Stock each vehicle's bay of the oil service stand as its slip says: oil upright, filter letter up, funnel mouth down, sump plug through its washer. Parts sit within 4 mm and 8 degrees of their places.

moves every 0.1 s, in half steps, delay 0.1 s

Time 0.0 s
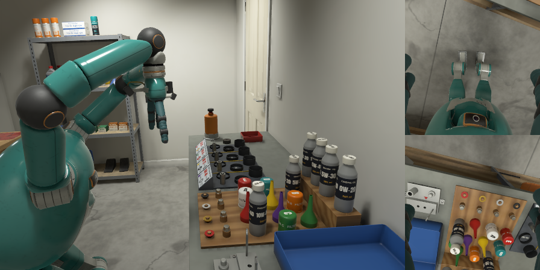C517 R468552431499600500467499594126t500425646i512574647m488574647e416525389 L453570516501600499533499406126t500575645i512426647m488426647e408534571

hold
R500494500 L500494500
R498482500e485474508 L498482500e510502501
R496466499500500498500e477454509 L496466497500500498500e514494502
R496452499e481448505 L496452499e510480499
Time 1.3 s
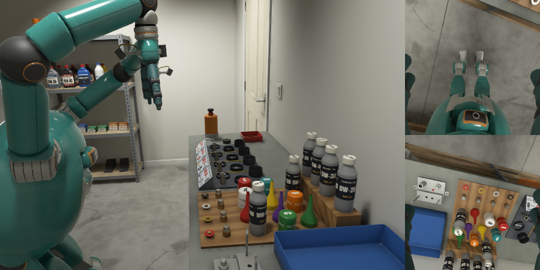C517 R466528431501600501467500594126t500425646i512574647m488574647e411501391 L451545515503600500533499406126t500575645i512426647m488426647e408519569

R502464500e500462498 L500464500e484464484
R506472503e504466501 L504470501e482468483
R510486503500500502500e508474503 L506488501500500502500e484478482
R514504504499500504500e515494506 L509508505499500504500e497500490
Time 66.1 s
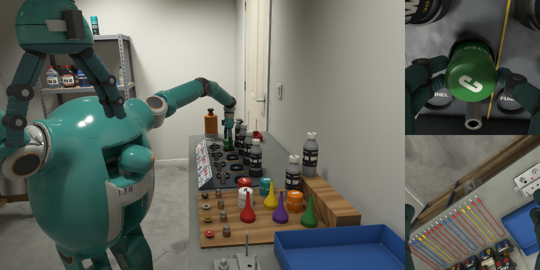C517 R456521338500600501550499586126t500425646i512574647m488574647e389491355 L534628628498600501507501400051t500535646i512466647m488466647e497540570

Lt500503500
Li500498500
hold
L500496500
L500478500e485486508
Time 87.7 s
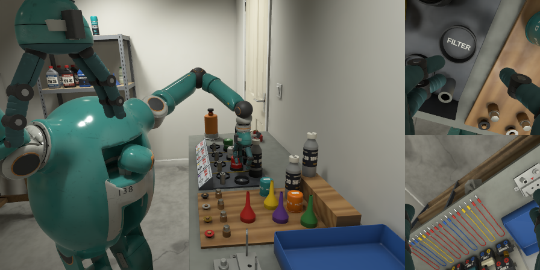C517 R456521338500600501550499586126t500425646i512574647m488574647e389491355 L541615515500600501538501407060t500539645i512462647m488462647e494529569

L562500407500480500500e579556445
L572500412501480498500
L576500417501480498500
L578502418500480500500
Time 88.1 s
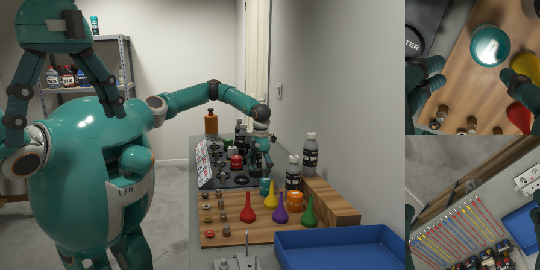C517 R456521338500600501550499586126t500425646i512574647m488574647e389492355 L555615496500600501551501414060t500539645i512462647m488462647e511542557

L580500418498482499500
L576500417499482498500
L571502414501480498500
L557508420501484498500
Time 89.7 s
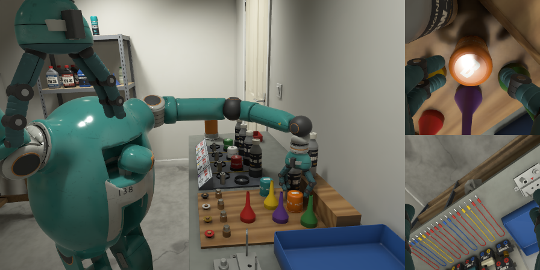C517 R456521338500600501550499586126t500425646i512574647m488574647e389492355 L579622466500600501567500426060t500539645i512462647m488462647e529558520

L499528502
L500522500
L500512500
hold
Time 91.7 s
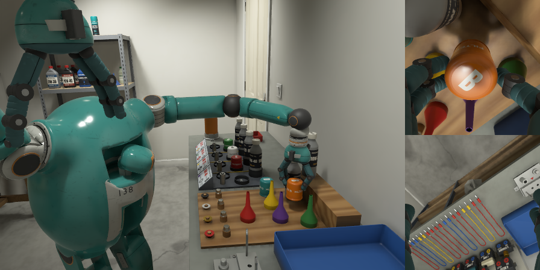C517 R456521338500600501550499586126t500425646i512574647m488574647e389491355 L578611466500600500567500426046t500532645i512468647m488469647e529553523

L451428543499516502500
L442450561499526502500e469462577
L440480575499532502500e460470587
L444506584499534502500e451478590
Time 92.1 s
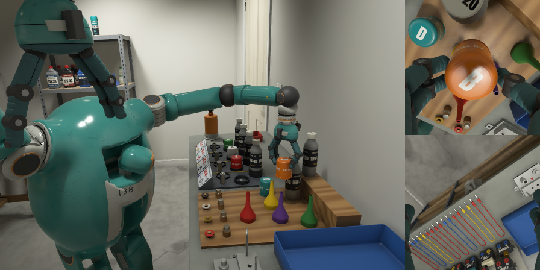C517 R456521338500600501550499586126t500425646i512574647m488574647e389491355 L568595475501600500558500418046t500532645i512468647m488469647e525544535

L447526587499534502500e448482583
L452530584500534500500
L452538586502534501500
L454536587499534502500
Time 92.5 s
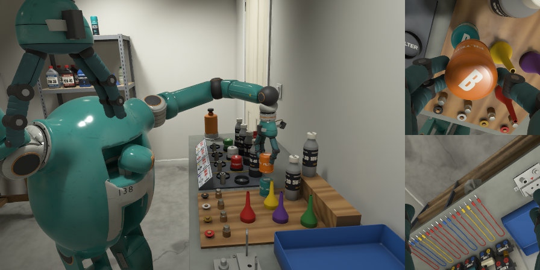C517 R456521338500600501550499586126t500425646i512574647m488574647e389492355 L555600495501600500533500405046t500532645i512468647m488469647e510538557

L454538587499534502500
L456538586499532502500
L455542583499530502500
L457546575500526500500
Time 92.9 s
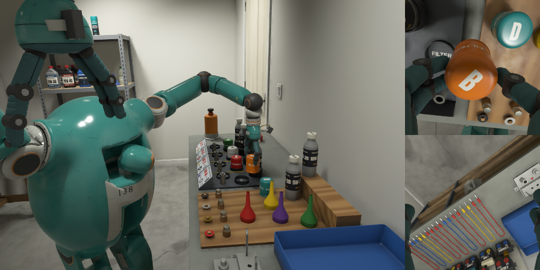C517 R456521338500600501550499586126t500425646i512574647m488574647e389491355 L547608511500600500512500401046t500532645i512468647m488469647e499532566

L466544555502516501500
L478538535
L490522516500500500500
hold
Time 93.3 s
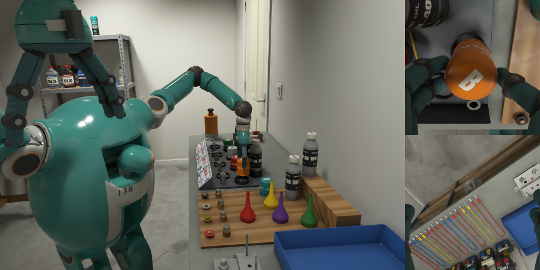C517 R456521338500600501550499586126t500425646i512574647m488574647e389491355 L539617524500600501499501400046t500532645i512468647m488469647e491527570

hold
hold
L502514501499500502500
L502528501498500506500
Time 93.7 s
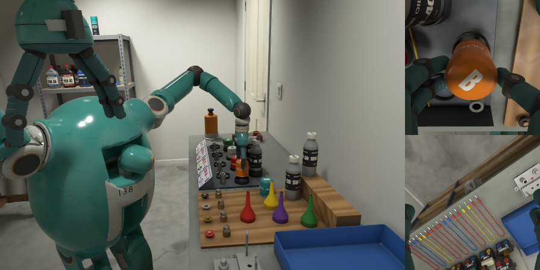C517 R456521338500600501550499586126t500425646i512574647m488574647e389491355 L539618524500600500499500400046t500532645i512468647m488469647e491527570

L501534502
L500530500
L500524500
L500516500
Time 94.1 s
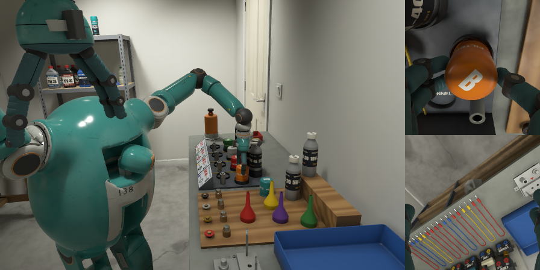C517 R456521338500600501550499586126t500425646i512574647m488574647e389491355 L539625525498600500499499400046t500532645i512468647m488469647e493530569

L500508500
hold
hold
hold
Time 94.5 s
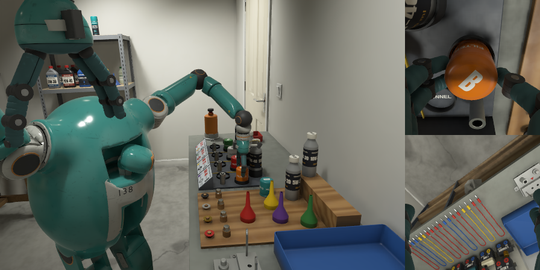C517 R456521338500600501550499586126t500425646i512574647m488574647e389491355 L539627525498600500499500400046t500532645i512468647m488469647e494531569

Lt500493498i500505499m500506499
Lt500499500i500500501m500501500
Lt500501500i500498500m500498500
Lt500502500i500497500m500497500
Lt500504500i500496500m500496500
Lt500506500i500495500m500495500
Lt500504500i500497500
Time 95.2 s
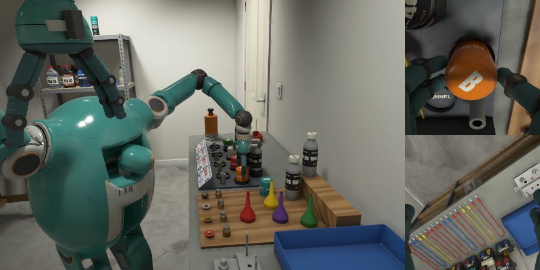C517 R456521338500600501550499586126t500425646i512574647m488574647e389491355 L539627525498600500499500400052t500535645i512465647m488466647e494531569

Lm500498500
L500490500
L500474500
L500460500
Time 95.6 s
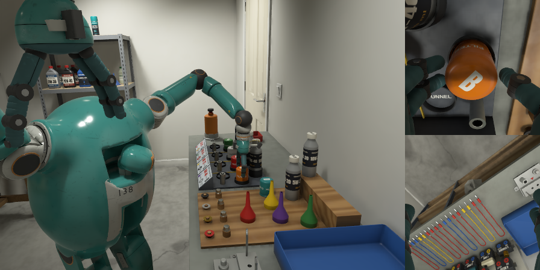C517 R456521338500600501550499586126t500425646i512574647m488574647e389491355 L539626525498600500499500400059t500539645i512462647m488462647e494531569

L500456500
L500464500
hold
hold
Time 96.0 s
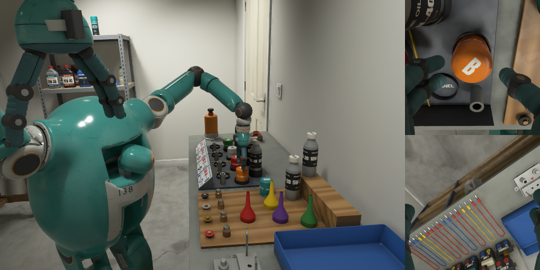C517 R456521338500600501550499586126t500425646i512574647m488574647e389491355 L539618525498600500499500400059t500539645i512462647m488462647e491527570

hold
L498494470t500492500i500509500m500509500
L495486441t500488500i500512500m500512500
L494482414t500488500i500512500m500512500
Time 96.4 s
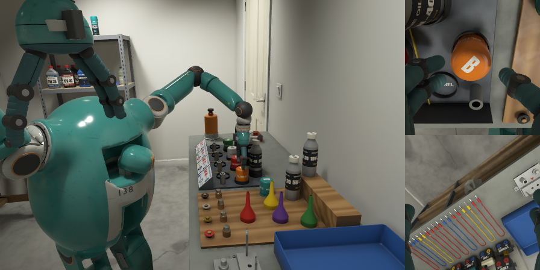C517 R456521338500600501550499586126t500425646i512574647m488574647e389491355 L539617523498600499499499400056t500537646i512463647m488464647e492528570

L495480397501502498500t500488500i500513500m500512500
L495478389t500496499i500503499m500503499
L495476389t500497500i500503500m500503500e567540450
L493478388501500498500t500498499i500503499m500502499e568534440
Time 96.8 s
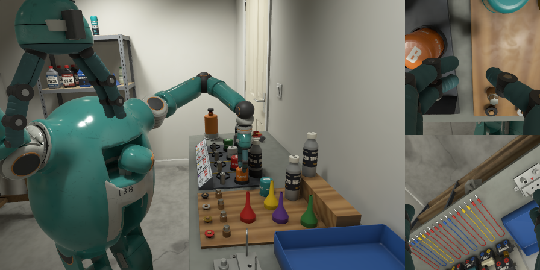C517 R456521338500600501550499586126t500425646i512574647m488574647e389491355 L538613502498600500498500400028t500523645i512477647m488477647e503536564

L492478390501502498500t500492498i500507498m500506498
L492478390t500499500i500501500m500501500
L493480388500502500500t500496499i500503499m500503499
L493484388t500501501i500500501m500500501
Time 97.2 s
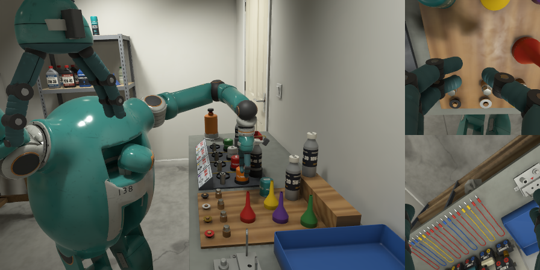C517 R456521338500600501550499587126t500425646i512574647m488574647e389491355 L536608478499600501497500400020t500519644i512481646m488481645e517543550

L491490394499502498500t500498500i500501500m500501500
L494504415t500493498i500505499m500505499
L495514443t500500501i500501500m500500501
L498514470t500504501i500498501m500499501
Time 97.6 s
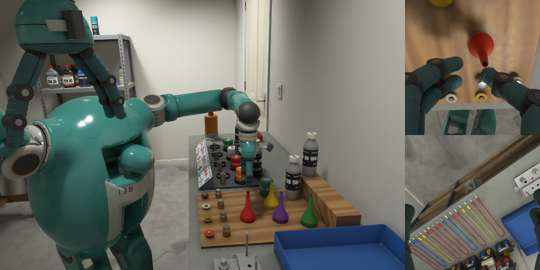C517 R456521338500600501550499586126t500425646i512574647m488574647e389491355 L535606457500600501496501400017t500517644i512483646m488482646e527549530

Lt500505502i500497501
hold
hold
L499516504
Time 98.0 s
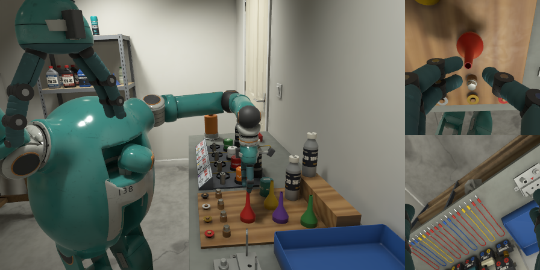C517 R456521338500600501550499587126t500425646i512574647m488574647e389491355 L535607453500600500496500400021t500520646i512481646m488481647e528550527

L498532506
L500544506
L499546502
L500546500
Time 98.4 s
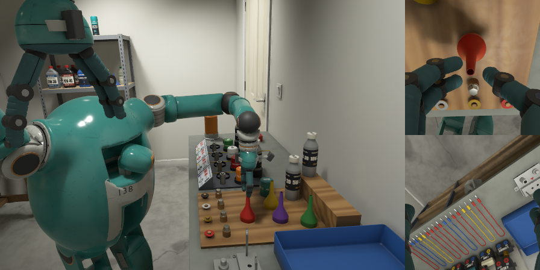C517 R456521338500600501550499586126t500425646i512574647m488574647e389491355 L535613454500600500496500400021t500520646i512481646m488481647e528553528

L500542500
L499534502
L500526500
L500514500
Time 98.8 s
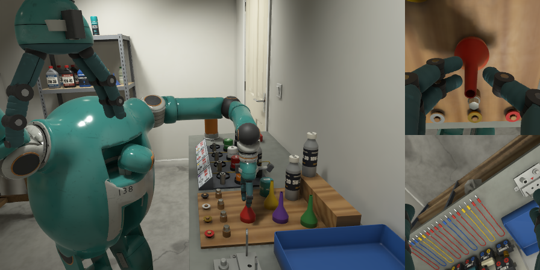C517 R456521338500600501550499586126t500425646i512574647m488574647e389491355 L535622454500600500496500400021t500520646i512481646m488481647e528558528

hold
L500500500
hold
Lt500495500i500504500m500504500
Lt500494500m500505500
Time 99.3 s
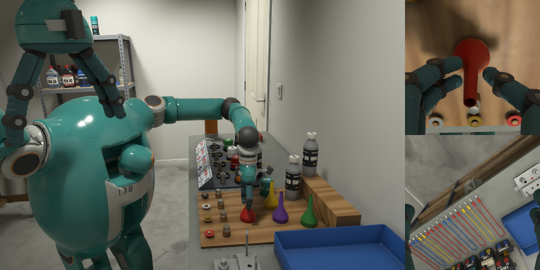C517 R456521338500600501550499586126t500425646i512574647m488574647e389491355 L534624454500600500496500400021t500520646i512481646m488481647e527558527

Lt500494500i500504500m500505500
Lt500494500i500505500m500505500
Lt500494500m500505500
Lt500494500i500505500m500505500
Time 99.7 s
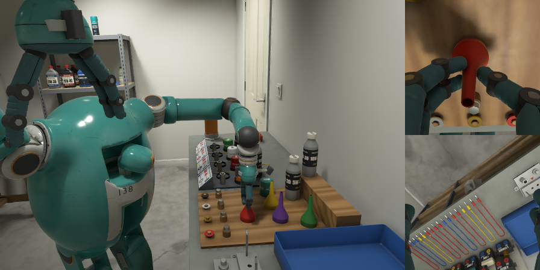C517 R456521338500600501550499586126t500425646i512574647m488574647e389491355 L534624454500600500496500400009t500513646i512486647m488487647e527558527

Lt500498499i500501500m500501500
Lt500495497i500504498m500503498
Lt500492496i500506497m500506497
Lt500490496i500507497m500507497
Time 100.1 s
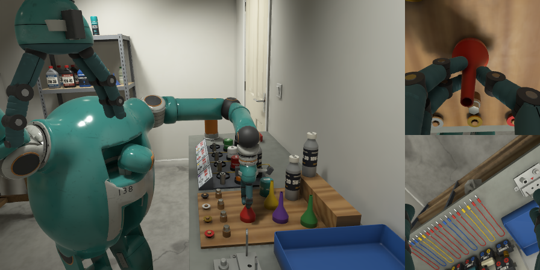C517 R456521338500600501550499586126t500425646i512574647m488574647e389491355 L534624454500600500496500400006t500511646i512487647m488488647e527558527

L499496502t500491496e502490501
L496474507
L488450515i500507497
L474440541500496500500
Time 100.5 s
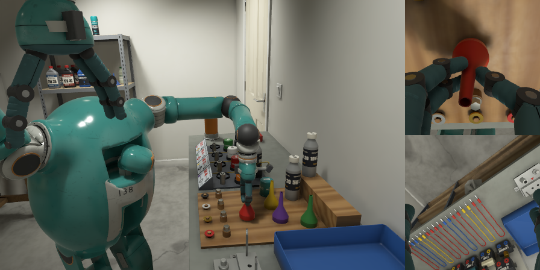C517 R456521338500600501550499586126t500425646i512574647m488574647e390492355 L534620455500600500496500400005t500510645i512487646m488489646e528557528

L462448571500492500500
L460462593500490500500
L464476602499488502500
L471488606501486502500
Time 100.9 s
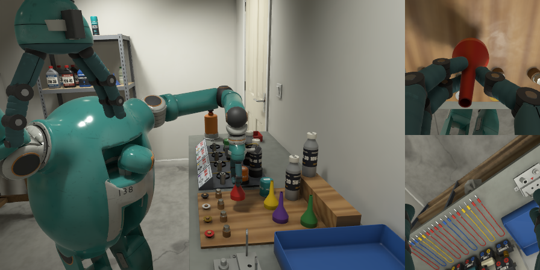C517 R456521338500600501550499586126t500425646i512574647m488574647e389491355 L526611471501600500502500400005t500510645i512487646m488489646e522548542

L477494608502486501500
L481496609502486501500
L484496612500486500500
L486496612499486502500
